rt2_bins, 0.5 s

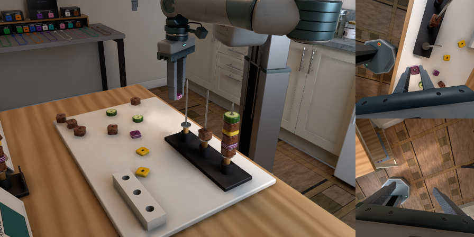R 450 -369 294, 0 0 -100, -14 -99 0, 128. L 407 432 140, 0 0 -100, 71 71 0, 30. Base. Camera 591 1272 496, -20 -87 -46, -98 21 1

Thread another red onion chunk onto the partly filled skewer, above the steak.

0 128 128 128 128 128 128 0 116 178 198 128 128 87 198 128 128 128
